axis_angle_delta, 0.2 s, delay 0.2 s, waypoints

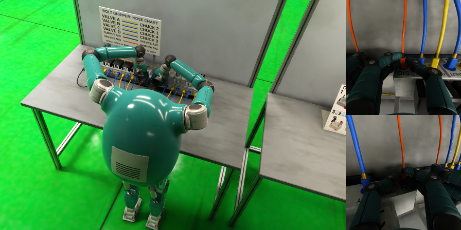R 500 109 65, 1 37 -93, -8 92 37, 6, tips 0 -12 144, 12 10 146, -12 11 146. L 501 211 65, 5 -4 -100, 7 100 -4, 6, tips 0 11 145, 12 -11 145, -12 -12 147. Base. Camera -873 -311 1293, 67 14 -73, 28 -96 8

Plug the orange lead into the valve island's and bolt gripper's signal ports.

right position: -0.3 -0.3 0.8; rotation: -0.25 0.78 0.58 0.1; gripper: 2.2; thumb: 0.0 -0.9 0.1; index: 0.0 1.0 0.1; middle: 0.0 0.8 0.0
left position: 0.0 0.0 0.6; gripper: 1.5; thumb: 0.0 0.6 0.1; index: 0.0 -0.5 0.1; middle: 0.0 -0.4 0.0
base: 0.0 0.0 0.0
